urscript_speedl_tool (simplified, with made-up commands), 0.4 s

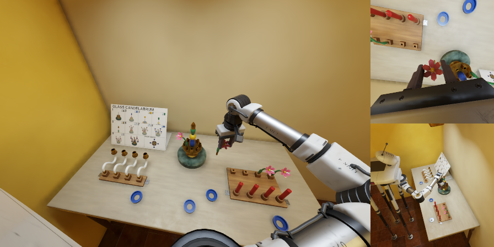R 192 448 404, -1 100 3, -97 0 -23, 42. Base. Camera 1483, 0 62 79, 100 0 0

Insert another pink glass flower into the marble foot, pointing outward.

speedl(in_tool([-0.148, 0.140, -0.078, -0.01, 0.07, -0.77]), a=5)
rq_move(169)
set_base([0.000, 0.000, 0.000])
